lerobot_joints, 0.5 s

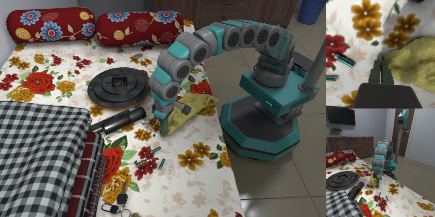R joints -25 19 11 8 -12 31 64, 728 95 25, 0 0 -100, -85 -53 0, 2. Torso joints 210. Camera 1035 641 771, -34 -62 -70, -87 49 -1
{"j1.pos": -24.7, "j2.pos": 18.7, "j3.pos": 11.0, "j4.pos": 7.5, "j5.pos": -12.3, "j6.pos": 30.5, "j7.pos": 63.6, "grip.pos": 3, "t1.pos": 209.9}

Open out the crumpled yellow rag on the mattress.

{"j1.pos": -23.3, "j2.pos": 15.3, "j3.pos": 10.0, "j4.pos": 8.7, "j5.pos": -14.0, "j6.pos": 32.5, "j7.pos": 63.4, "grip.pos": 0, "t1.pos": 210.0}
